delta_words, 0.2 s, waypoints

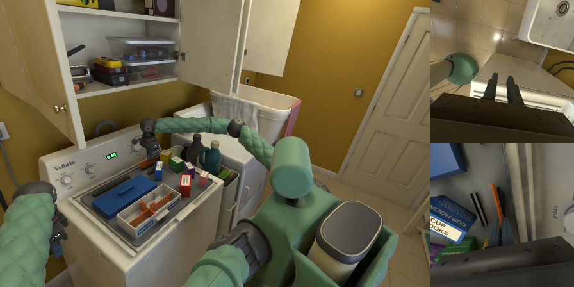R -312 721 1073, 0 100 0, -83 0 56, 3. L -415 637 414, 0 100 0, -83 0 56, 20. Base. Camera 785, 5 48 88, 99 -10 0

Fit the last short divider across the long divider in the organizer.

R up 38 near 1 tipaway 0 close 3 L right 0
